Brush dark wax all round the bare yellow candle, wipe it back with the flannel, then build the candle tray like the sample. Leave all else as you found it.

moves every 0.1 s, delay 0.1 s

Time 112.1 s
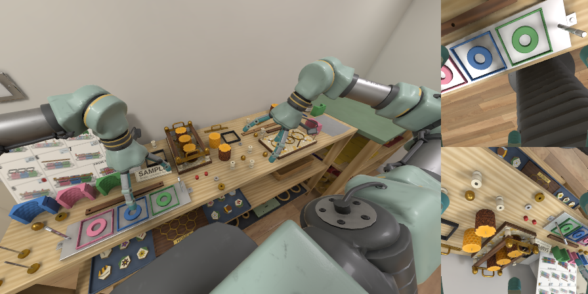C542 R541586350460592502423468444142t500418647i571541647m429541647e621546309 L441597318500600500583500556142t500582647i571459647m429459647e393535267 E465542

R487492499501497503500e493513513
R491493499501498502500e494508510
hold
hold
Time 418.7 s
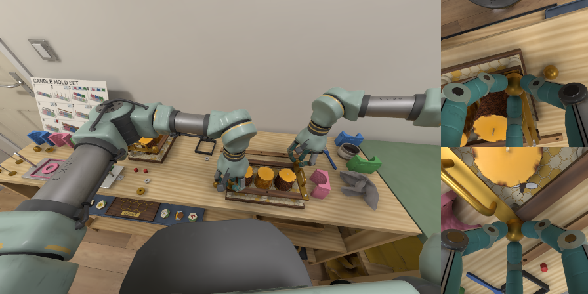C545 R579614341500600500483500599016t500484646i514508647m486508647e624534291 L511614317500600500401500488016t500516647i514492646m486492646e441555322 E496545

R499499498500508500500 L500499499500507500500i485509491m515509491
R500499498500516500500 L500499499500516500500t500491496i491505496m509506496
R500500499500529500500 L499500499500529500500t500497499i497502499m503502499
R500500499500542500500m504497498 L499500499500542500500
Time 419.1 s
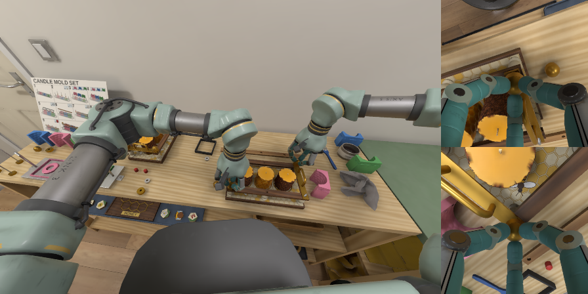C545 R579614341500600500494500600012t500486646i513507646m488508645e624534291 L511614317500600500400500499012t500514646i512493645m487493645e441554322 E496545

R500500499500555500500 L499501499499555500500
R499500498500564500500 L500501499499564500500
R499501498500570500500i494498497 L500501499500570500500
R499501499500572500500 L500501499500572499500
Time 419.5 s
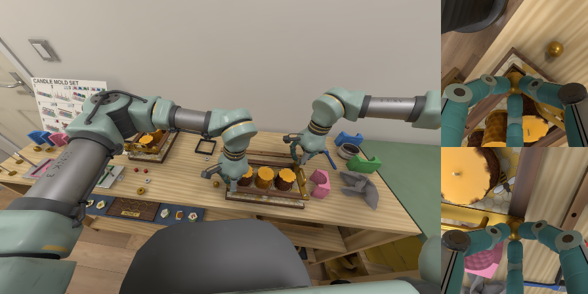C545 R579614341500600500552500585012t500486646i512506646m489507645e625536291 L511614317499600500418500557013t500514646i512493645m487493645e442549322 E496545

R500501499499573500500 L500501499500573499500
R500501499499573500500e500506502 L499501499499573500500t500496498i498503498
R500501498500574500500i494499498m502496498 L500501499500573500500
R500501498500574500500 L500501499500573500500
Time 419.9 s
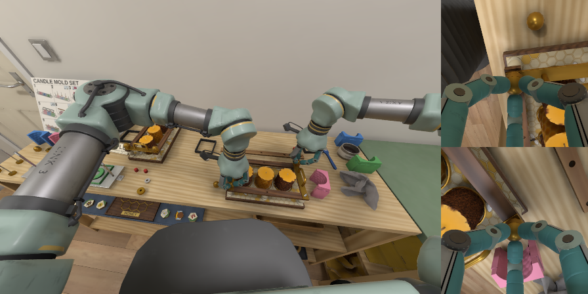C545 R579614341500600500598500520011t500486646i512506646m489507645e626538291 L511614317500600500485500599012t500514646i512493645m487493645e442543321 E496545

R499501498500573500500 L500501499500573500500
R499501499500573500500 L499501498500574500500
R499501498499573500500 L499501498500574500500
R499501499500573500500 L499501498499573500500
